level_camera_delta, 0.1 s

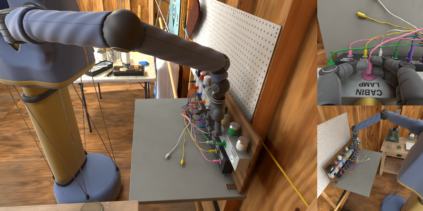R 281 671 791, 4 100 1, -5 -1 100, 4, tips 0 -16 159, 15 8 162, -15 13 160. Base. Camera 837, 1 54 84, 100 -1 0

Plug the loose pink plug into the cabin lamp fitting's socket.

R515497501500500500496t500520486i500482488m500483490 B500500500
